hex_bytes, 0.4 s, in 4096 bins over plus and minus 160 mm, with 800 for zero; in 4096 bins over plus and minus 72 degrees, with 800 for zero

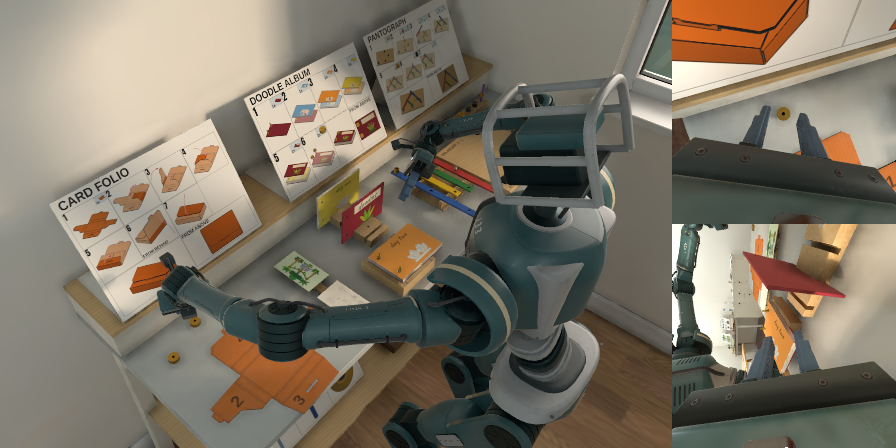R 198 1058 1224, -42 43 -80, -15 84 52, 28. L -338 1079 844, -15 89 43, 95 1 33, 38. Base. Camera 1156, 0 69 72, 100 -1 0

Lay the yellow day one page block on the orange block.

A808AE6D176680D58DBE3800800800800800800A7B800800800
